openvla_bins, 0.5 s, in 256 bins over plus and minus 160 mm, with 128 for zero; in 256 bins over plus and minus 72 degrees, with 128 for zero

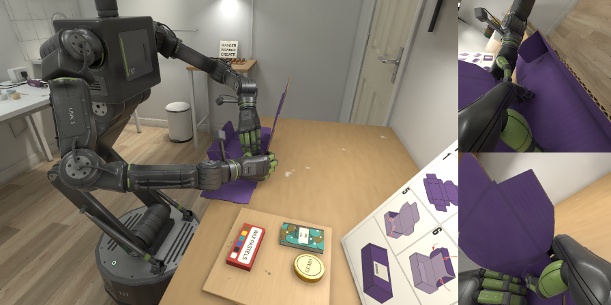R 102 7 833, 28 -25 93, 96 11 -26, 18, tips 16 34 122, 21 67 124, 4 67 125, -12 65 121, -28 67 109. L 72 -14 948, 23 88 41, 17 -45 88, 96, tips 14 13 122, 21 -102 125, 4 -107 125, -12 -107 121, -28 -104 102. Base. Camera 1241, -1 -88 -48

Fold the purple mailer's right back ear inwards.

122 134 116 128 128 127 55 128 124 130 128 132 128 128 129 128 128 129 128 128 129 128 128 128 128 128 128 128 233 128 128 128 128 128 128 128 128 128 128 128 128 128 128 128 128 128 128
